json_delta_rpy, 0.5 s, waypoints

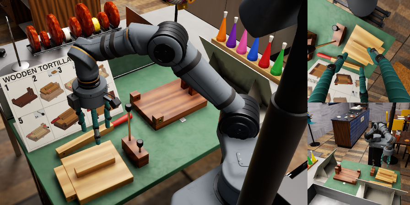R 513 193 201, -1 -1 -100, -93 38 0, 74. Base. Camera -216 499 993, 61 -45 -65, -58 -82 2

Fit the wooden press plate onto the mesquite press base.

{"arm": {"position": {"x": 3.7, "y": 30.3, "z": -110.2}, "rotation": {"roll": 0.6, "pitch": 0.0, "yaw": 16.5}}, "base": {"forward": 0.0, "left": -0.2, "turn_left": 0.0}}
